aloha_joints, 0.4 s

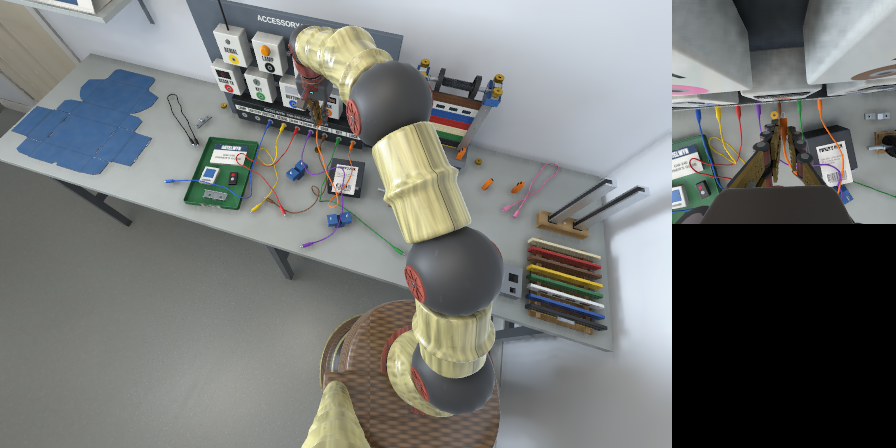R joints -24 34 26 56 -9 55 46, 753 284 205, 18 -6 -98, -30 -96 0, 11. Torso joints 190. Base. Camera 42 199 909, 43 2 -90, 5 -100 0
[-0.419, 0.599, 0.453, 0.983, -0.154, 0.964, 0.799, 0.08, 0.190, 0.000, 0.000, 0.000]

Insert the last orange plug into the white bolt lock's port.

[-0.412, 0.626, 0.451, 0.965, -0.155, 0.949, 0.791, 0.00, 0.190, 0.000, 0.000, 0.000]
